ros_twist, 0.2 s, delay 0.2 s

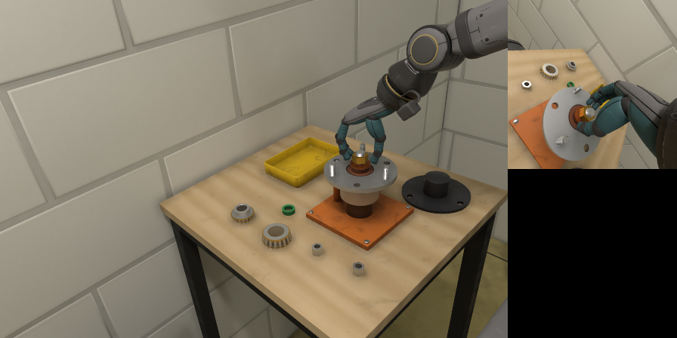R 446 40 134, -1 0 -100, 97 22 -1, 34, tips 13 16 105, 20 62 105, 5 63 105. Base. Camera 67 562 504, 69 -52 -51, -65 -75 -12

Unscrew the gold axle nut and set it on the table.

twist: {linear: {x: -0.003, y: 0.001, z: -0.005}, angular: {x: -0.02, y: 0.02, z: -1.69}}
gripper: {position: 0.034}
thumb: {thumb_x: 0.000, thumb_y: 0.000, thumb_z: 0.000}
index: {index_x: 0.000, index_y: 0.000, index_z: 0.000}
middle: {middle_x: 0.000, middle_y: 0.000, middle_z: 0.000}
cmd_vel: {linear: {x: 0.000, y: 0.000}, angular: {z: 0.00}}
